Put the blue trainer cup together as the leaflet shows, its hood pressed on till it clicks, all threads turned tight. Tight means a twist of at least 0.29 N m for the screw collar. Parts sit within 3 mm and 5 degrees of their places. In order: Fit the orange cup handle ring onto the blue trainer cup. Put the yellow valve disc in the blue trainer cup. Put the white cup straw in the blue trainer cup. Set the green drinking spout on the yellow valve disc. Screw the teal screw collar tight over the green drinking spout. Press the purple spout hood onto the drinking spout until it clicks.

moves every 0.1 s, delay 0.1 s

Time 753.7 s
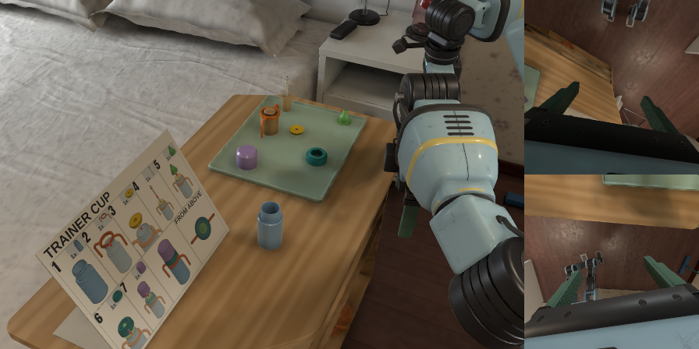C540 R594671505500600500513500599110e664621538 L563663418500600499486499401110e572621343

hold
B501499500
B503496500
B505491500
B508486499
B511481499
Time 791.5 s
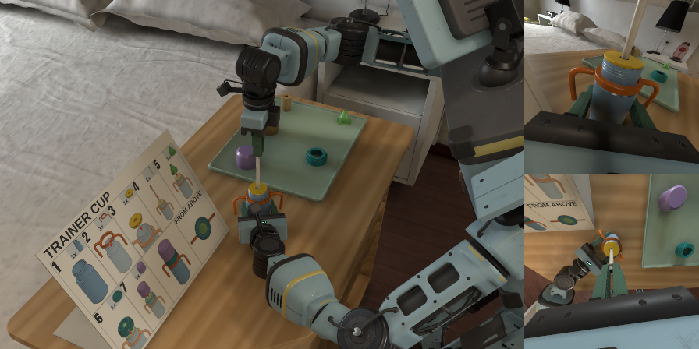C540 R502695498500600500523500597007e553654555 L502740504488519597599500512059e553713390

hold
R499502500
hold
hold
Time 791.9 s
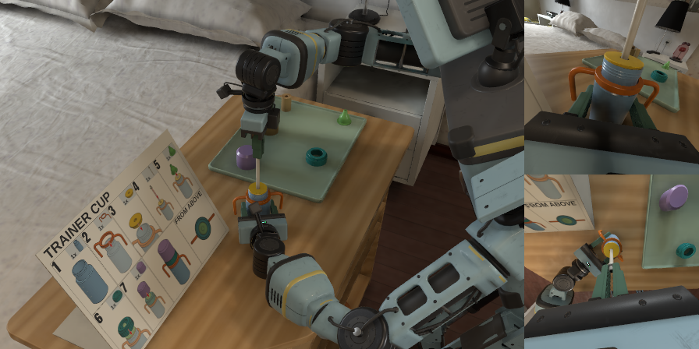C540 R502696499500600500523500597007e553654555 L502740504488519597599500512059e553713390

R500506500
R500514500
R500523501
R500529501
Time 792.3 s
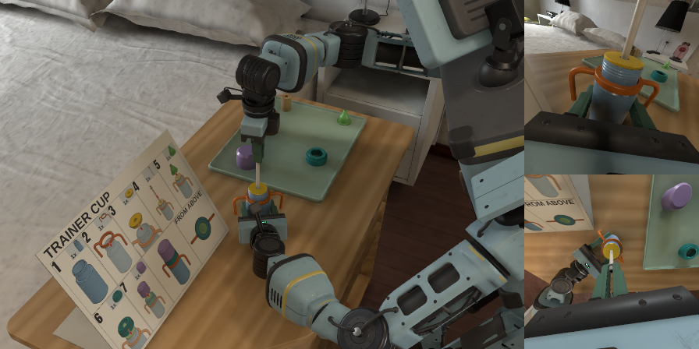C540 R502702499500600500523500597007e553657556 L502740504488519597599500512059e553713390

R500532500
R499532500500500501500
R499530501e501511503
R500525501e501509502
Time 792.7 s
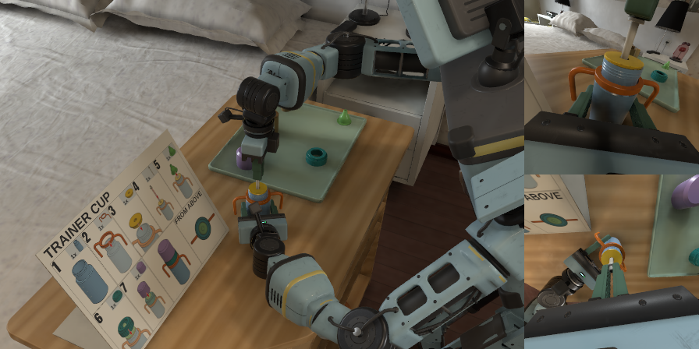C540 R502716499500600500523500597007e553664556 L502740504488519597599500512059e553713390

R500516500
R500511500
R500506500
hold
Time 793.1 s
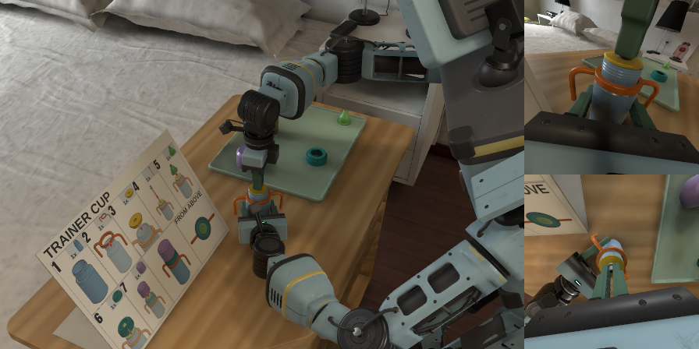C540 R502720499500600500523500597007e553666557 L502740504488519597599500512059e553713390

hold
R500501500500500500525
hold
hold
hold
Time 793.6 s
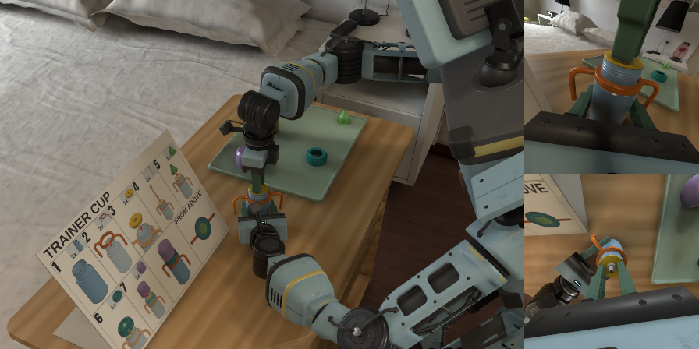C540 R502721499500600500523500597032e553667557 L502740504488519597599500512059e553713390

hold
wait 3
R499492500
R500483501
R503477505500498500500
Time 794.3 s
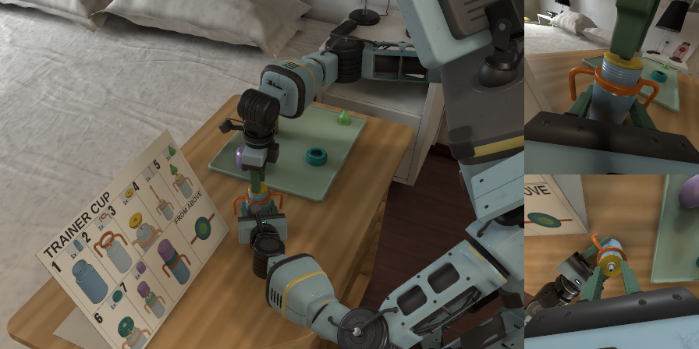C540 R502717499499600500523500597032e553665557 L502740504488519597599500512059e553713390

R508479512500496500518
R515488524500493500500
R521500535500491499500
R526507542500489499500e521503545
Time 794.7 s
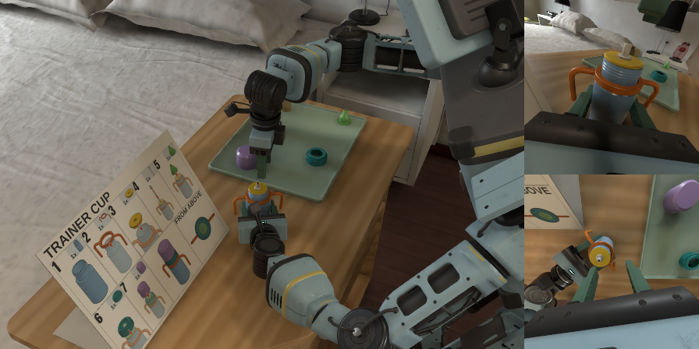C540 R508712508499600500514500599050e557663568 L502740504488519597599500512059e553713390

R528508545500487499500e525502546
R528507546500486500500e529502546
R529509546500485499500
R529509546500484499500
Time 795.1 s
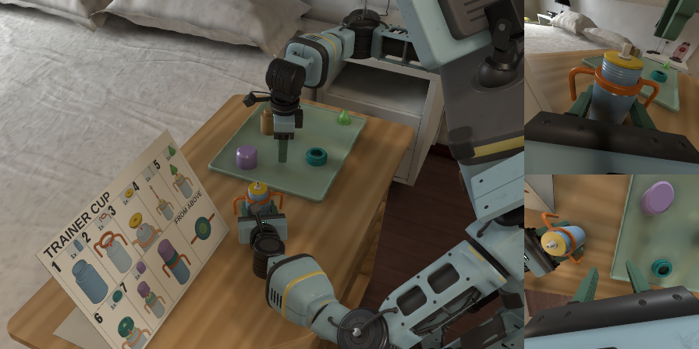C540 R520715528499600500493500600050e569665588 L502740504488519597599500512059e553713390

R528508546500483499500
R529509547500483499500
R529508546500483500500
R529508546501483500500e544498529
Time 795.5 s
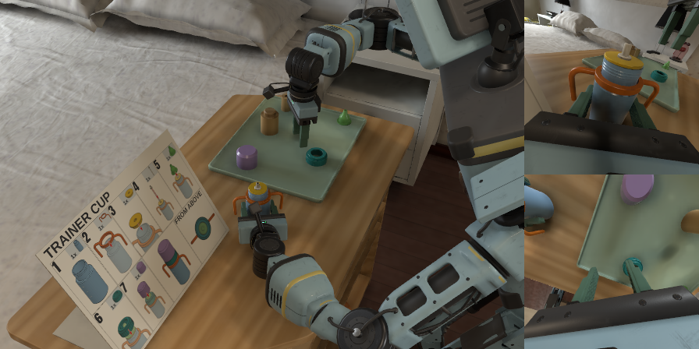C540 R532719549500600499468500595050e586666604 L502740504488519597599500512059e553713390

R528508545501483500500e544496525
R528509546500483499500e547497523
R529509547500483499500
R528508547500484500500
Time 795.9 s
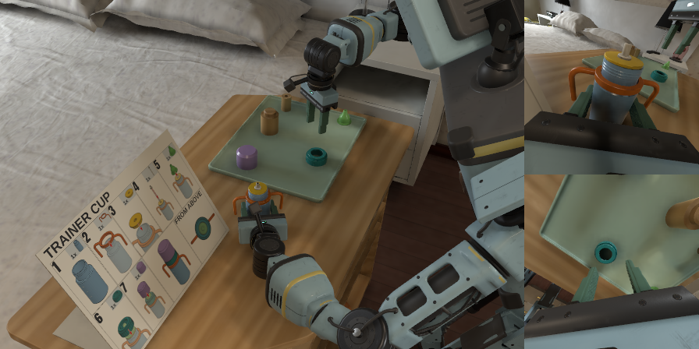C540 R543723569500600500445500584050e606665614 L502740504488519597599500512059e553713390

R528508546500484500500
R528508545501485500500
R529508546501485500500
R529508546500486499500
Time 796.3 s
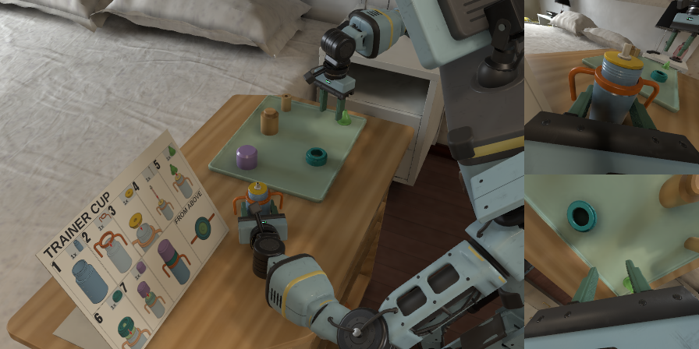C540 R555726589499600500428499569050e626664619 L502740504488519597599500512059e553713390

R528509545500488499500
R525510540500490500500
R521511533501492500500
R513512521501495500500
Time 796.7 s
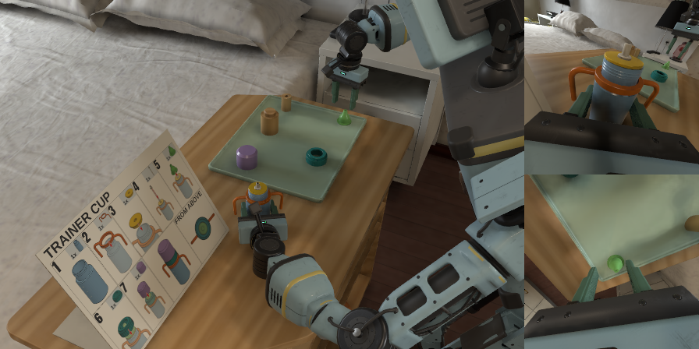C540 R566730606500600500418500557050e640661619 L502740504488519597599500512059e553713390

R506513510
R501510503
R500505501500500500500
hold
